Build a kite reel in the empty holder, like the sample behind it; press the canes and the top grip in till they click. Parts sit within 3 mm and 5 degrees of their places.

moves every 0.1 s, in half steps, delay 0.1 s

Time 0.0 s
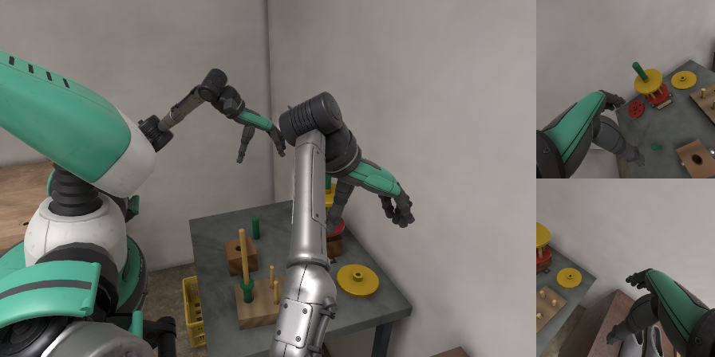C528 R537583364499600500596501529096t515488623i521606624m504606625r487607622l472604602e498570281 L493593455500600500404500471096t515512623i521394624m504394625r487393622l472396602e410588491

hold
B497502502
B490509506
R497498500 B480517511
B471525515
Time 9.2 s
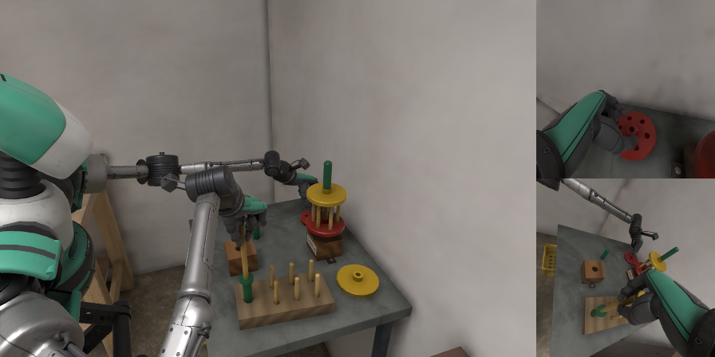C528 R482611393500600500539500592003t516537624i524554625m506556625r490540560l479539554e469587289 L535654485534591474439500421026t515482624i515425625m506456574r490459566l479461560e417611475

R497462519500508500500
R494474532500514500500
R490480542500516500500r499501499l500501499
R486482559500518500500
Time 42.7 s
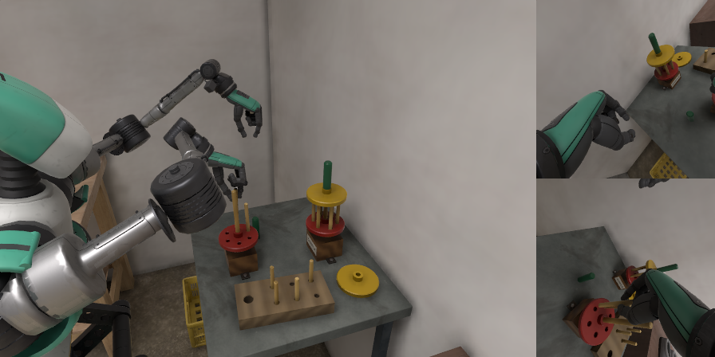C528 R473618445517594470587500549000t515537624i516558625m507543571r490541563l478539557e467567365 L484593497500600500400500508009t515471624i516436626m507457574r490460566l479461560e389589499

R491508492
hold
hold
hold
R507506498
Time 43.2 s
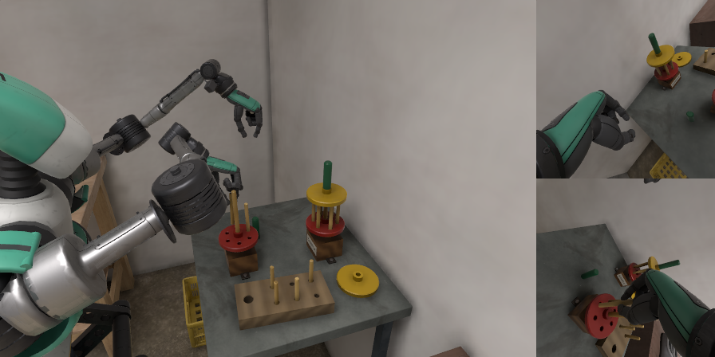C528 R471620444517594470587499549000t515537624i516558625m507543571r490541563l478539557e467567365 L484593497500600500400500508009t515471624i516436626m507457574r490460566l479461560e389589499

R514512499
R513514498
R508510497
R505508497
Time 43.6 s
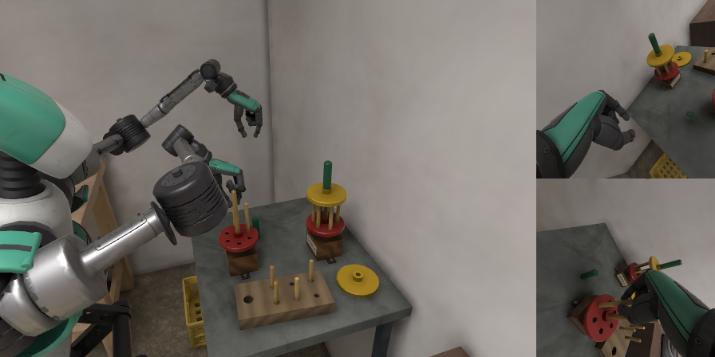C528 R473622444517594470587499549000t515537624i516558625m507543571r490541563l478539557e468568364 L484593497500600500400500508009t515471624i516436626m507457574r490460566l479461560e389589499

R505508497
R503508497
R500506497
R494506500503500497500
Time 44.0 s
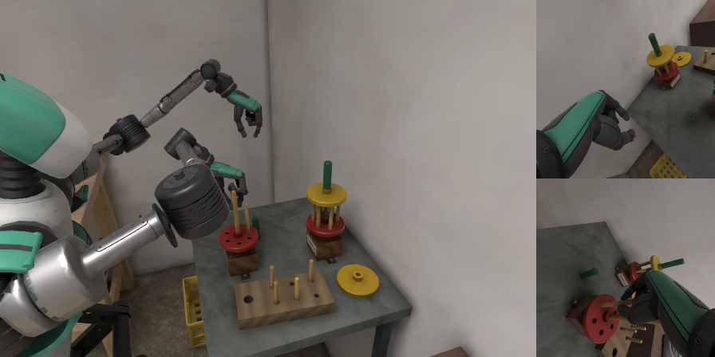C528 R474624443517594470587499549000t515537624i516558625m507543571r490541563l478539557e468569364 L484593497500600500400500508009t515471624i516436626m507457574r490460566l479461560e389589499

R490508499505500494500
hold
hold
R500502500t502503500m500500499l501500499
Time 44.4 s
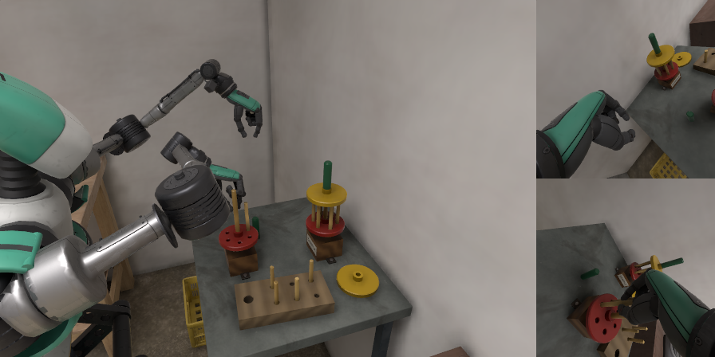C528 R472625443520594473587496549000t515537624i516558625m507543571r490541563l478539557e468569364 L484593497500600500400500508009t515471624i516436626m507457574r490460566l479461560e389589499

hold
hold
R499504502
R500508503t500502499
R502510504m500500501
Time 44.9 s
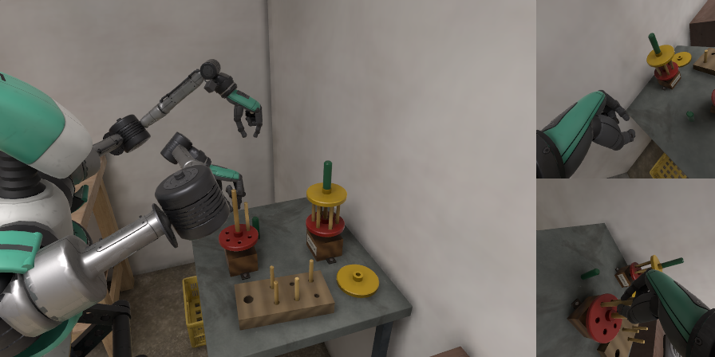C528 R472625443520594472587496549000t516537625i516558625m507543570r490540563l479539556e468570364 L484593497500600500400500508009t515471624i516436626m507457574r490460566l479461560e389589499

R500512503l500500501
R502514501i500499500r500500501e502512504
R500514500e505522504
R503516500500500500500m499500503e506526502
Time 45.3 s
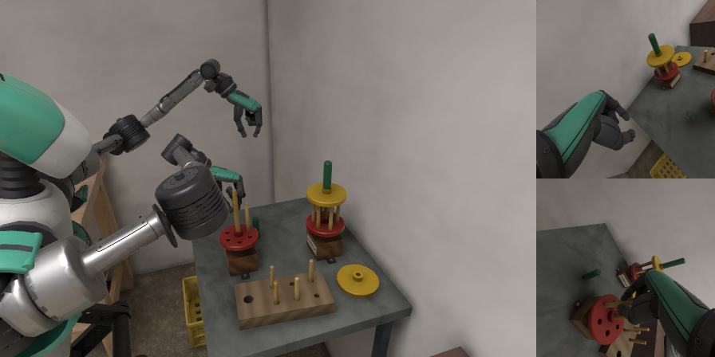C528 R472626444520594473587496549000t515536624i516558625m507544569r490540563l479539557e468571365 L484593497500600500400500508009t515471624i516436626m507457574r490460566l479461560e389590499

R503518500e506522500
Re503518503
Rm500500503
hold
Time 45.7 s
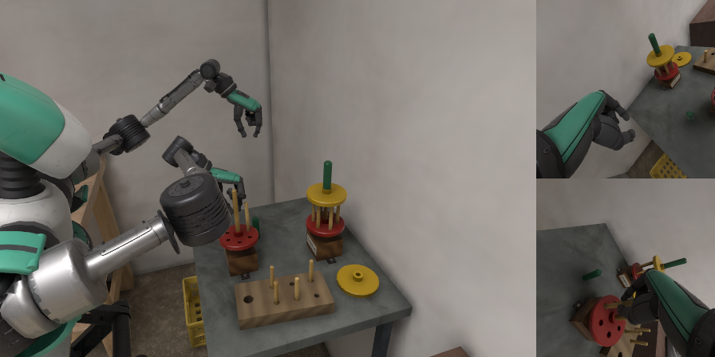C528 R473628444520594473587495549000t515536624i516558625m506544569r490540564l479539557e469574365 L484593497500600500400500508009t515471624i516436626m507457574r490460566l479461560e389590499

hold
R502510494
R504510490t500502500m500500502
R501506490t500501500m500500501
R500500494t500499500i500501500
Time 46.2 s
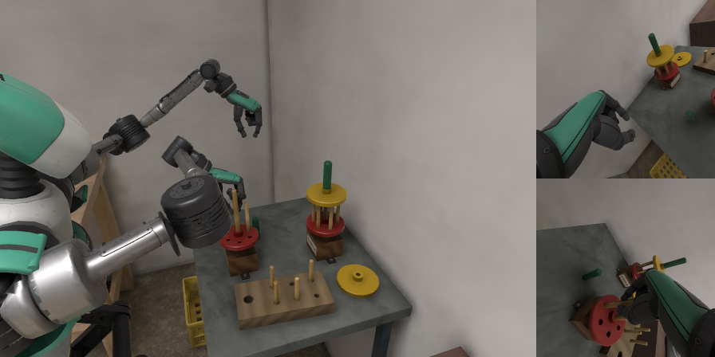C528 R473628444520594473587495549000t515536625i516558625m506544568r490540564l479539557e470574364 L484593497500600500400500508009t515471624i516436626m507457574r490460566l479461560e389590499

R498494496t500499500i500502500m500500501
R498484499t500498500i500502500
R498470499t500497500i500503500
R502458501t500495500i499505500m500500502r500500501l500500501
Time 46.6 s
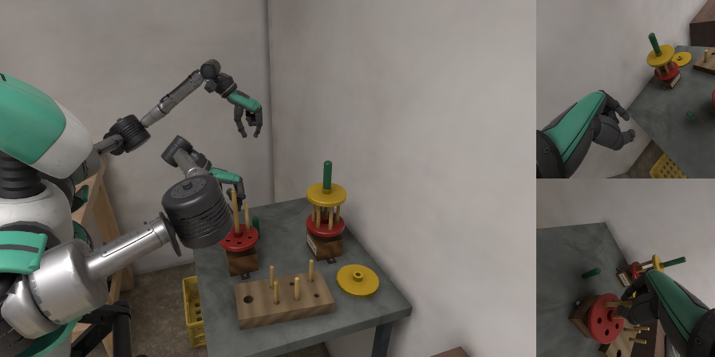C528 R472626443520594472587496549002t515534625i516559625m506544569r490540564l479539557e470574364 L484593497500600500400500508009t515471624i516436626m507457574r490460566l479461560e389590499

R506448502r500500502
R514444505500498500500m500499503l500500502
R526456507500496500500m500500502
R537474506500492500500m500500502
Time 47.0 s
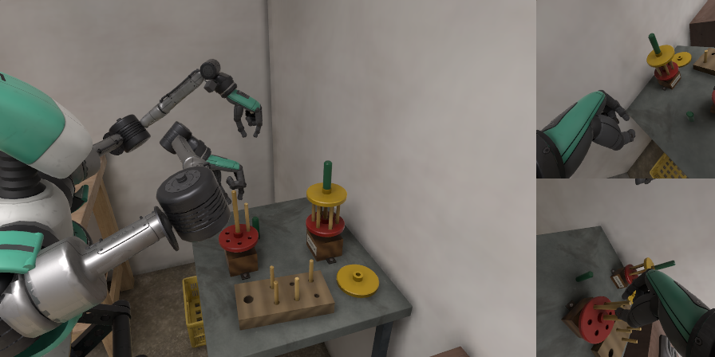C528 R474617444520594473587496549009t515530625i515563625m506544572r490540565l479539559e469569363 L484593497500600500400500508009t515471624i516436626m507457574r490460566l479461560e389589499

R543488503500488500500
R542494497500484500500m500500501
R542502486500480500500
R540506479499478502500
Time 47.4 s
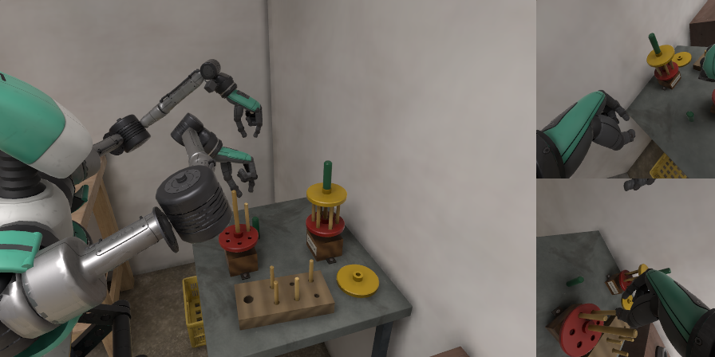C528 R482613444522594474583496556009t515529625i515564625m506544574r490540566l479539560e470568359 L484593497500600500400500508009t515471624i516436626m507457574r490460566l479461560e389589499

R535510472499480502500
R529512470500482500500
R523516464500482500500
R521518460499482502500
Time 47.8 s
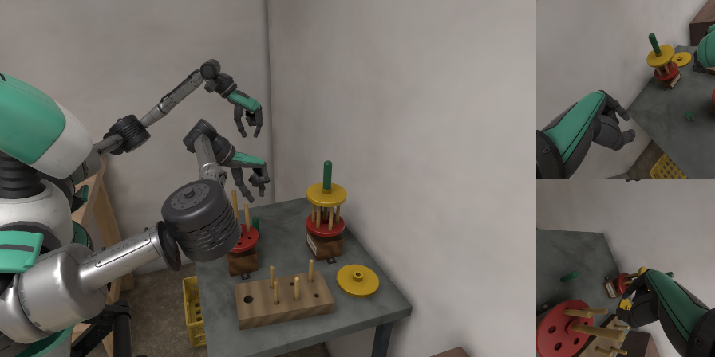C528 R489615440525594477574497567009t515529625i515564625m506544574r490540566l479539560e475570350 L484593497500600500400500508009t515471624i516436626m507457574r490460566l479461560e389589499

R519526448499478502500
R520534435499474502500
R518546418499470502500
R517552411499468502500
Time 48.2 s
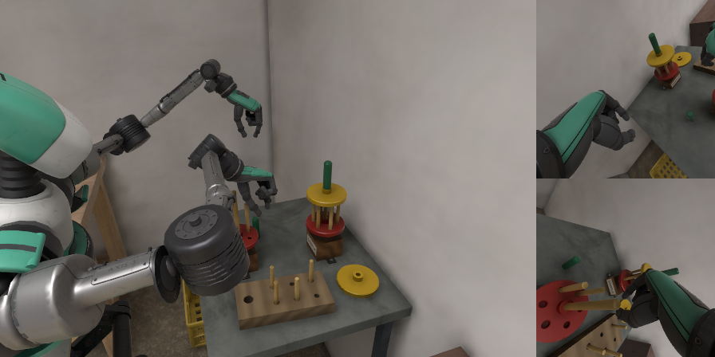C528 R493620430528594480563498578009t515529625i515564625m506544574r490540566l479539560e478573335 L484593497500600500400500508009t515471624i516436626m507457574r490460566l479461560e389589499

R511550417499470502500
R505540433499474502500
R502534449497480500500
R501528459497482500500
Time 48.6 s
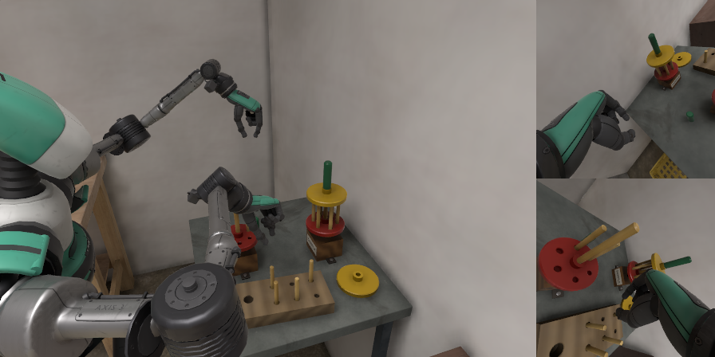C528 R496631412531594486544499590009t515529625i515564625m506544574r490540566l479539560e478580311 L484593497500600500400500508009t515471624i516436626m507457574r490460566l479461560e389589499

R502524464499484502500
R502522467499486502500
R502522473499488502500
R501520477500490500500
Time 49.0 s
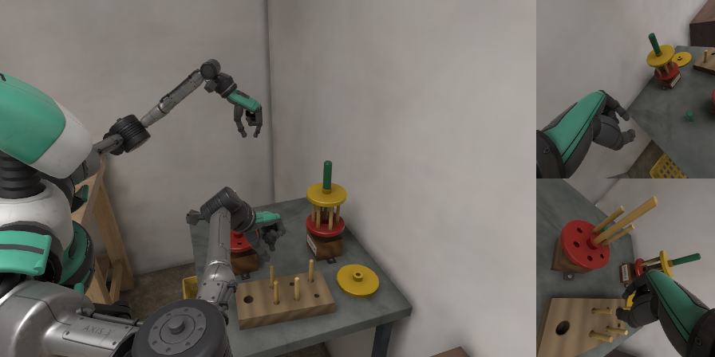C528 R496635406532594488535500594009t515529625i515564625m506544574r490540566l479539560e476582304 L484593497500600500400500508009t515471624i516436626m507457574r490460566l479461560e389589499

R501512487
R500504494
hold
hold
R501512498
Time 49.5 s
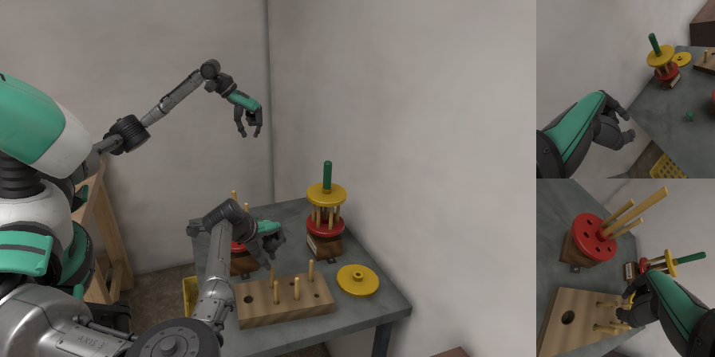C528 R496638403532594490531500595009t515529625i515564625m506544574r490540566l479539560e475583300 L484593497500600500400500508009t515471624i516436626m507457574r490460566l479461560e389589499

R504526498498500499500
R504538498
R500542500t500504500i500497500
R500538500t500506500i501495500
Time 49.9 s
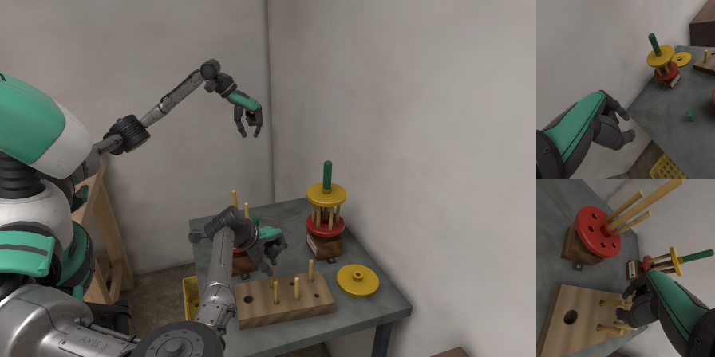C528 R497645403533594489531500595008t515530625i515564626m506544574r490540566l479539560e475586301 L484593497500600500400500508009t515471624i516436626m507457574r490460566l479461560e389589499

R500530500t500506500i501495500
R500516500500498500500t500506500i501495500
Rt499506500i500495500
R498500499t500502500i500497500
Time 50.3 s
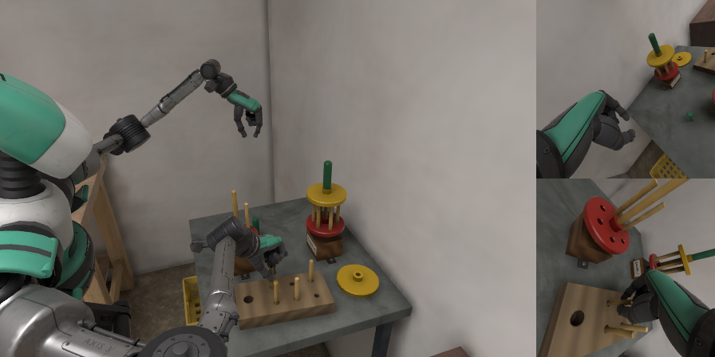C528 R497649403533594489530500595000t515536625i516559626m506544574r490540566l479539560e475588301 L484593497500600500400500508009t515471624i516436626m507457574r490460566l479461560e389589499

Rt500503498i500496498m500500499r500500499l500500499
Rt501503498m500500498r500500498l500500498
Ri501497499m500500497
R500500500r500500498l501500498
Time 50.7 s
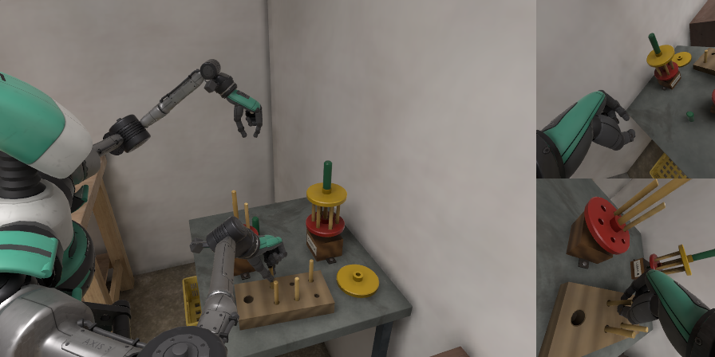C528 R497649403533594489530500595000t515536624i516558625m507544572r490540564l478539558e475588301 L484593497500600500400500508009t515471624i516436626m507457574r490460566l479461560e389589499

hold
hold
R500482500
R500464500
R496448502
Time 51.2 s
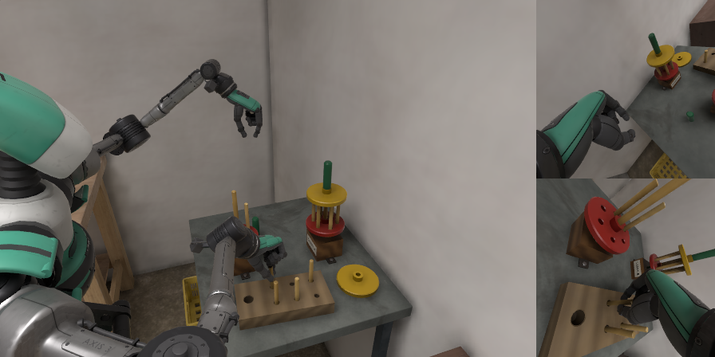C528 R497647403533594489530500595000t515536624i516558626m507544571r490540563l479539557e475587301 L484593497500600500400500508009t515471624i516436626m507457574r490460566l479461560e389589499

R486440504
R463440512500496500500
R438442526500490500500
R419446538500488500500
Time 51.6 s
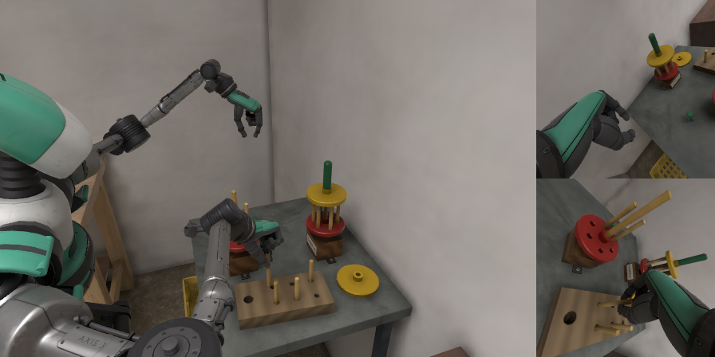C528 R494637404533594490529500596000t515537624i516558626m507544571r490540563l479539557e475583301 L484593497500600500400500508009t515471624i516436626m507457574r490460566l479461560e389589499

R411444547500488500500e513466549
R409448553499488502500e513458564
R412450558499488502500e511460576
R417454565500488500500
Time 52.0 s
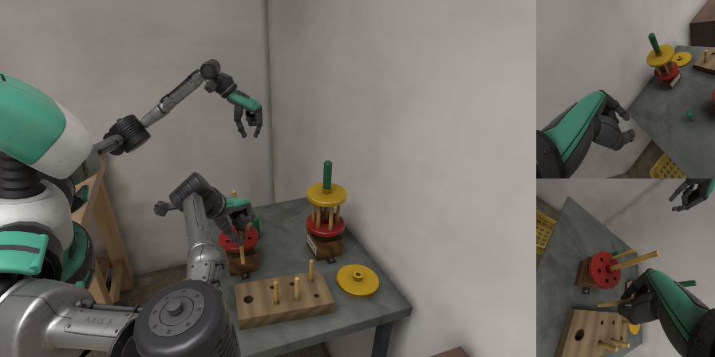C528 R477626413534594493521500598000t515537624i516558626m507544571r490540563l479539557e477577310 L484593497500600500400500508009t515471624i516436626m507457574r490460566l479461560e389590499

R426460573500486500500
R451476577500486500500
R478494577502486501500
R504508556502490501500
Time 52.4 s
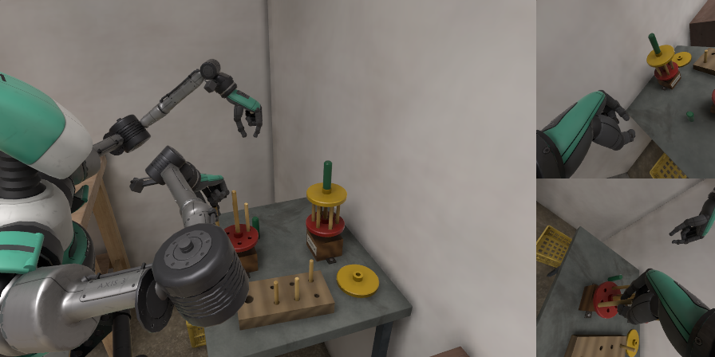C528 R463618427534594495512501599000t515537624i516558626m507544571r490540563l479539557e478571328 L484593497500600500400500508009t515471624i516436626m507457574r490460566l479461560e389590499

R517514536
R515510513
R507504504
hold
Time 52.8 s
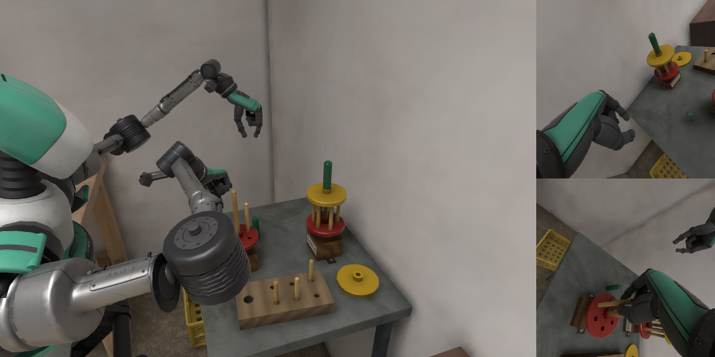C528 R464620436534594497507501600000t515537624i516558626m507544571r490540563l479539557e478573334 L484593497500600500400500508009t515471624i516436626m507457574r490460566l479461560e389590499

R500500500500498500500
hold
hold
hold
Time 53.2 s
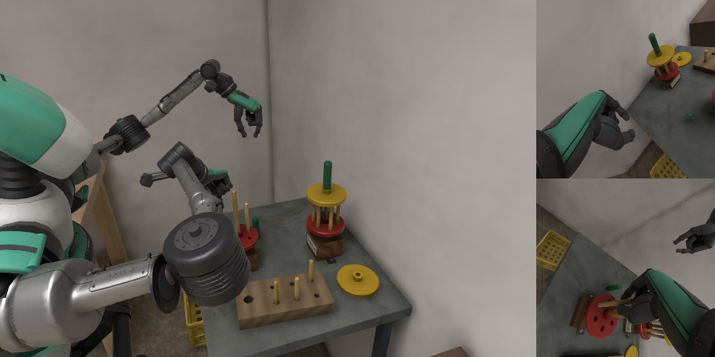C528 R464620436534594497506501600000t515537624i516558626m507544571r490540563l479539557e479573334 L484593497500600500400500508009t515471624i516436626m507457574r490460566l479461560e389590499

R506504502
R512510508
R511512509
R508510507
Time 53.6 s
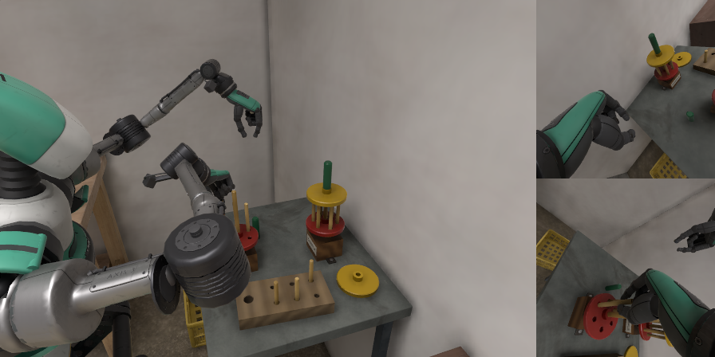C528 R466622437534594497507501600000t515537624i516558626m507544571r490540563l479539557e479574335 L484593497500600500400500508009t515471624i516436626m507457574r490460566l479461560e389590499

R505508504
R504506501
R503506500
R501506498501500498500
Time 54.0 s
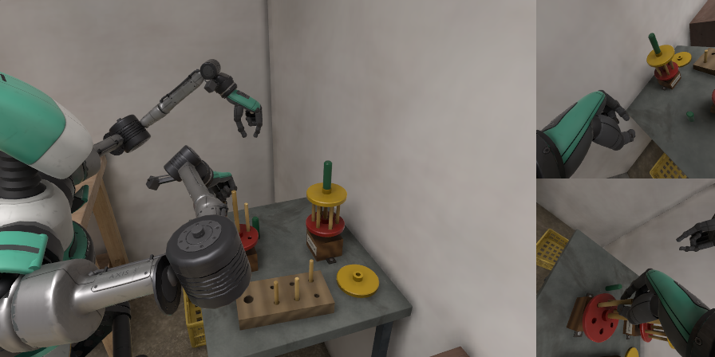C528 R467624438534594497506501600000t515537624i516558626m507544571r490540563l479539557e479575335 L484593497500600500400500508009t515471624i516436626m507457574r490460566l479461560e389590499

R495508493510500498500
R491510486515500498500
R492508488513500501500
hold
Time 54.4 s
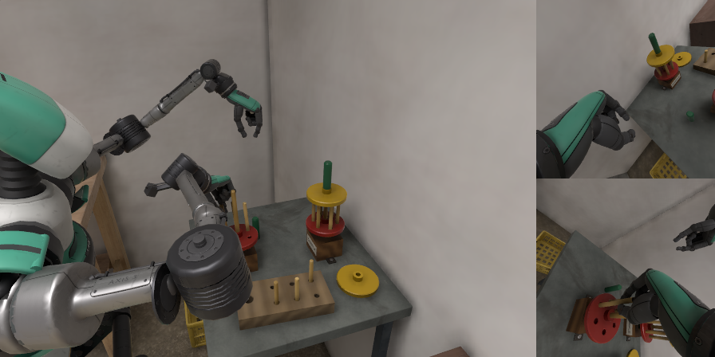C528 R466625436535594504506494600000t515537624i516558626m507544571r490540563l479539557e479576332 L484593497500600500400500508009t515471624i516436626m507457574r490460566l479461560e389590499

hold
hold
R498504499t501502500i500498499
R497508497
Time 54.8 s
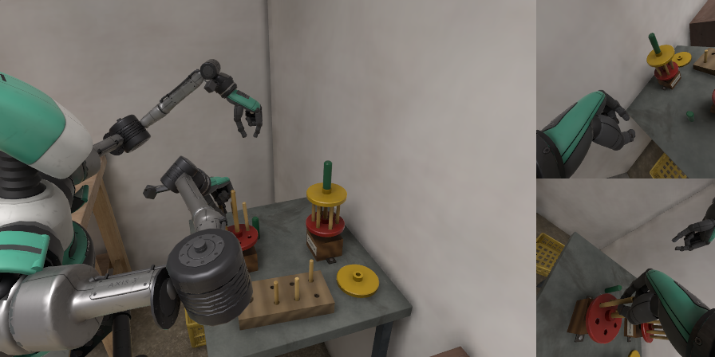C528 R466625436534594505507493600000t515537624i516557626m507544570r490540563l479539557e480577331 L484593497500600500400500508009t515471624i516436626m507457574r490460566l479461560e389590499

R497512500
R499512502i500499500
R500514503m500500502r500500501l500500501
R500516500t501501500
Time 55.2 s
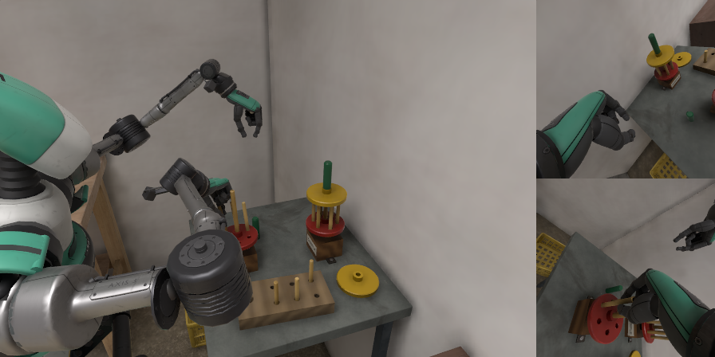C528 R465626436535594505506492599000t515537625i516558625m507544569r490540563l479539557e480578331 L484593497500600500400500508009t515471624i516436626m507457574r490460566l479461560e389590499

R500518500
R502510501t499501500i500499500
R499504502
hold
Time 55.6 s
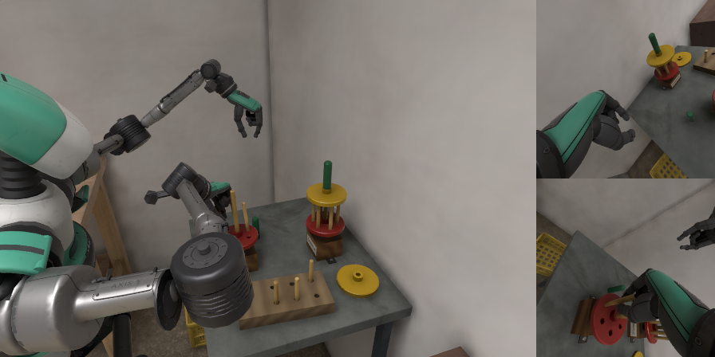C528 R465629437534594505507493600000t515538625i516556625m507544571r490540564l479539558e480579331 L484593497500600500400500508009t515471624i516436626m507457574r490460566l479461560e389590499

Rt500502500i500499500m500500501
hold
Ri500498499
R500500500t500502499
R500504500
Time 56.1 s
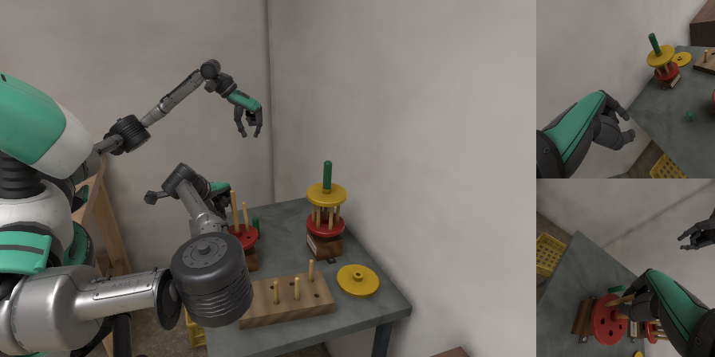C528 R465629437534594505507493600000t515539625i516556625m507544572r490540564l479539558e480579331 L484593497500600500400500508009t515471624i516436626m507457574r490460566l479461560e389590499

R500506500
Ri500499500
Rt501501500
hold
hold
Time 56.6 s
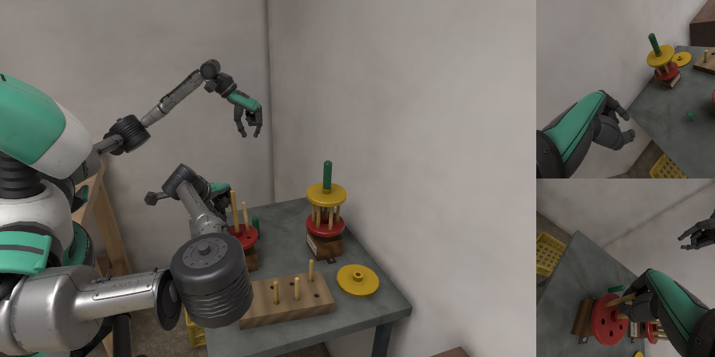C528 R465630437534594505507493600000t515540624i516555625m507544572r490540564l479539558e480579332 L484593497500600500400500508009t515471624i516436626m507457574r490460566l479461560e389590499

R498506499
R498510499
hold
hold
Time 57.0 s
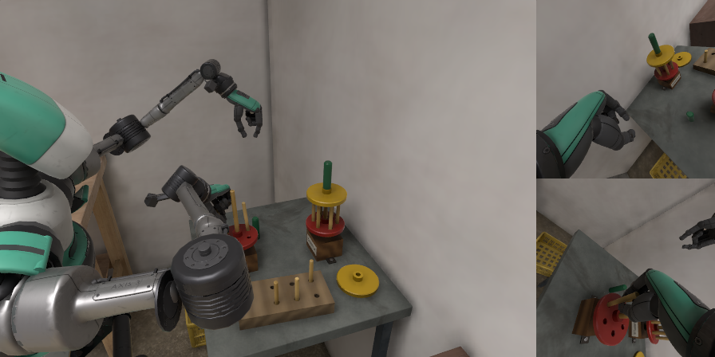C528 R465631437534594505507493600000t515540624i516555625m507544572r490540564l479539558e480580332 L484593497500600500400500508009t515471624i516436626m507457574r490460566l479461560e389590499

hold
R500504500
R500506500
R500506500
hold
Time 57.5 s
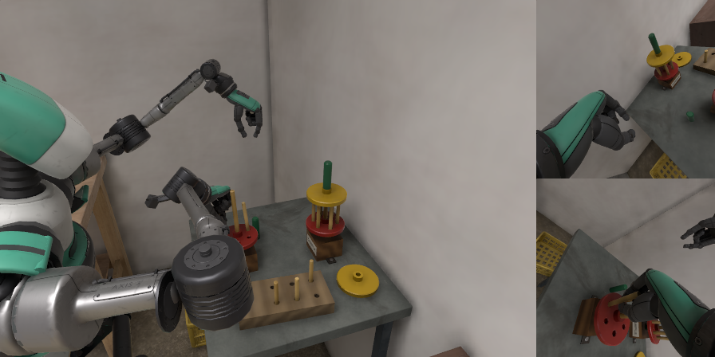C528 R465632437534594505507493600000t515540624i516555625m507544572r490540564l479539558e480580332 L484593497500600500400500508009t515471624i516436626m507457574r490460566l479461560e389590499

hold
hold
R500504500
R500508500
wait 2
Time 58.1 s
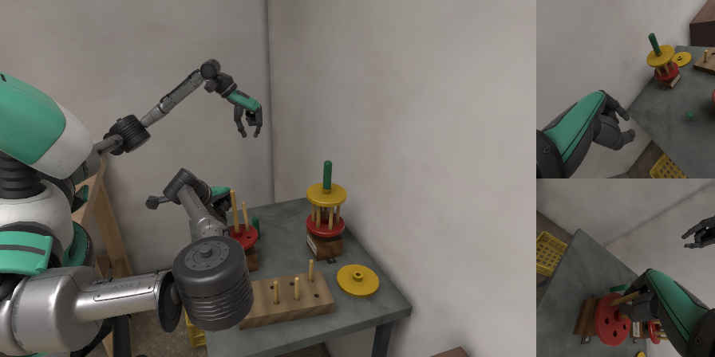C528 R465633437534594505507493600000t515540624i516555625m507544572r490540564l479539558e480581332 L484593497500600500400500508009t515471624i516436626m507457574r490460566l479461560e389590499

R497500500
hold
hold
hold
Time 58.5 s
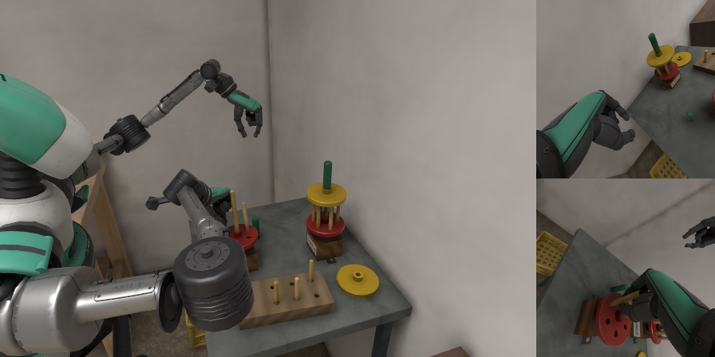C528 R465633437534594505507493600000t514540624i516556625m507544572r490540564l479539558e480581332 L484593497500600500400500508009t515471624i516436626m507457574r490460566l479461560e389590499

Ri500499500
Rt500499500i500499500
Ri500501500
Rt500498500i500502500
R500500500t501498500i500503500
Rt500497500i499503500
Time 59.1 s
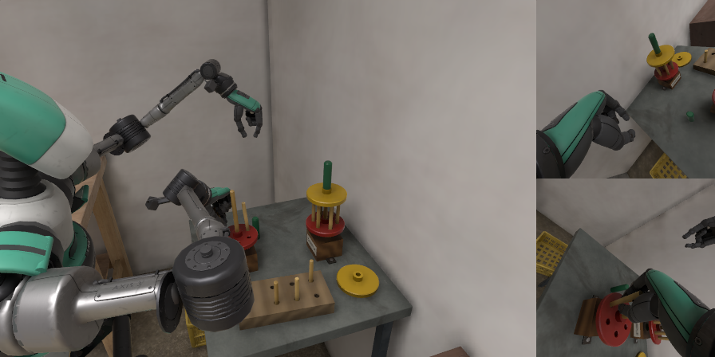C528 R465633437534594505507493600000t514538624i516557626m507544572r490540564l479539558e480581332 L484593497500600500400500508009t515471624i516436626m507457574r490460566l479461560e389590499

Rt501491500i499507500m500500501r500500501l500500501
hold
Rm500500501r500500502l500500501
Rt500498500l500500501
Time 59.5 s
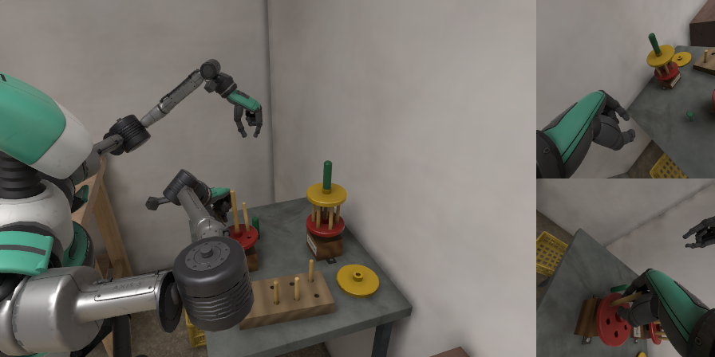C528 R465633437534594505507493600009t515530624i515564625m507544573r491540565l479539558e480581332 L484593497500600500400500508009t515471624i516436626m507457574r490460566l479461560e389590499

Rm500500501
hold
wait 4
R498494499
R496486499
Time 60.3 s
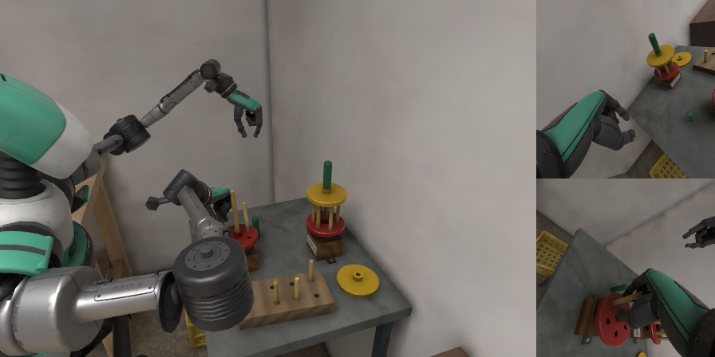C528 R465633437534594505507493600010t515529624i515564626m507544574r491540566l479539559e480581332 L484593497500600500400500508009t515471624i516436626m507457574r490460566l479461560e389590499

R493478499
R490474499
R490474499
R490476499
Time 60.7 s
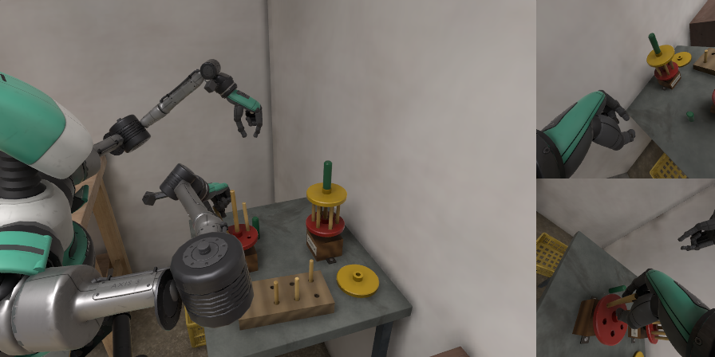C528 R464629436534594505507493600010t515529624i515564626m507544574r491540566l479539559e480579332 L484593497500600500400500508009t515471624i516436626m507457574r490460566l479461560e389590499

R493482499
hold
R497498500
hold
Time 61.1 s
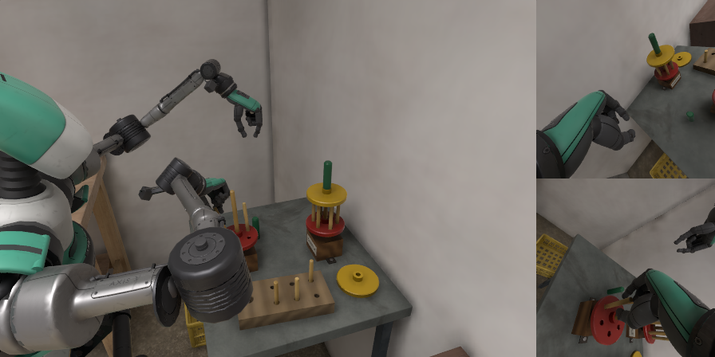C528 R463626436534594505507493600010t515529624i515564626m507544574r491540566l479539559e480577332 L484593497500600500400500508009t515471624i516436626m507457574r490460566l479461560e389590499

hold
R497498500
R494498500
R492498501
R492500503
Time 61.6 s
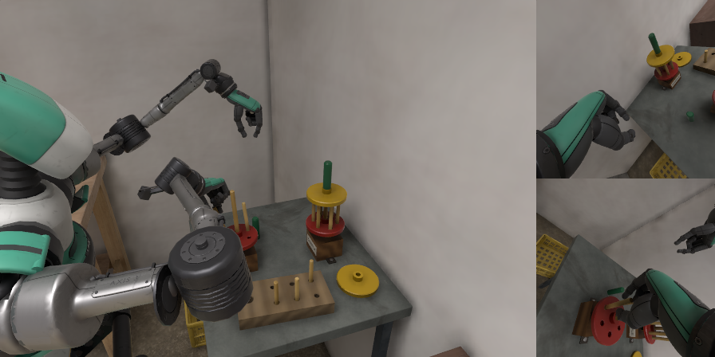C528 R462626437534594505507493600010t515529624i515564626m507544574r491540566l479539559e479577332 L484593497500600500400500508009t515471624i516436626m507457574r490460566l479461560e389590499

hold
hold
R498500499m499499500
Rt500505500i500494500
hold
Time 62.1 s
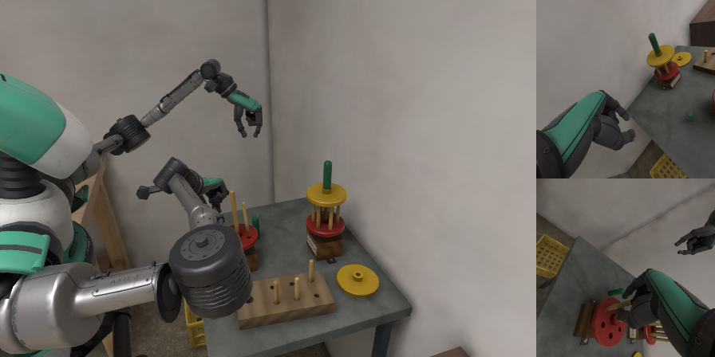C528 R461626437534594505507493600010t515529624i515564626m506544574r491540566l479539559e479577333 L484593497500600500400500508009t515471624i516436626m507457574r490460566l479461560e389590499

Rt500505500i501494500
Rt500499500i501494500
Rt500499500i501494500
Ri501494500
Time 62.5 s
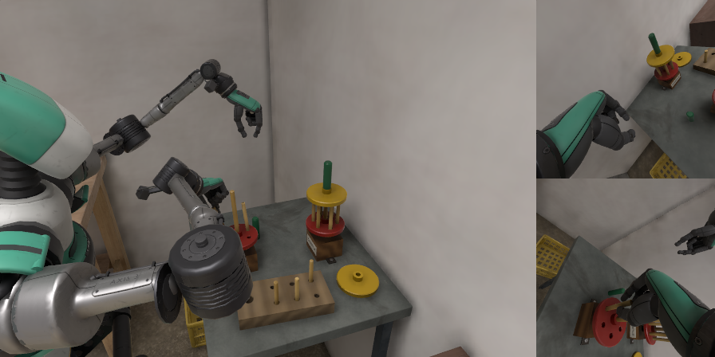C528 R461626437534594505507493600003t515532625i516557626m506543574r491540566l479539559e479577333 L484593497500600500400500508009t515471624i516436626m507457574r490460566l479461560e389590499

Rt500505499i500496499
Rm501501498r500500498l500500499
Rt500507499i500497499m501500498l500500498
Rm500500497r499500498
